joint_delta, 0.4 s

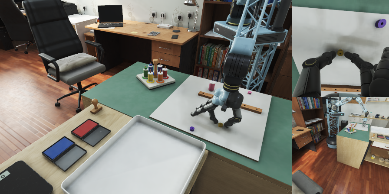R joints -59 59 -9 79 12 43 92, 534 634 816, 0 0 -100, 69 -73 0, 24, tips 0 -25 176, 30 125 157, 0 23 178, -30 121 160. Torso joints 539. Base. Camera 1014 1182 1390, -19 -81 -56, -97 24 -2

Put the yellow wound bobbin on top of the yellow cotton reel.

R500504501498501496500491t500506500i500500499m500495500r500504496 B500500500
